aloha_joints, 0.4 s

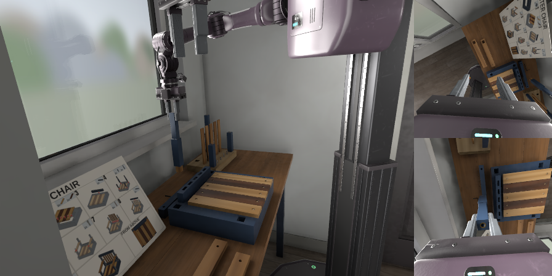R joints 87 47 -101 83 -76 -1 73, 529 -278 357, 0 0 -100, -80 59 0, 24. L joints 135 39 -129 98 -77 32 -13, 503 237 576, 0 0 -100, 43 -90 0, 63. Torso joints 948. Base. Camera 559 696 546, -15 -95 -29, -98 18 -7
[2.356, 0.673, -2.253, 1.713, -1.347, 0.562, -0.229, 0.58, 1.511, 0.814, -1.763, 1.453, -1.326, -0.015, 1.276, 0.22, 0.948, 0.000, 0.000, 0.000]

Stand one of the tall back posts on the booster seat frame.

[2.357, 0.673, -2.253, 1.713, -1.348, 0.563, -0.229, 0.58, 1.663, 0.555, -1.950, 1.433, -1.252, 0.121, 1.505, 0.00, 0.947, 0.000, 0.000, 0.000]
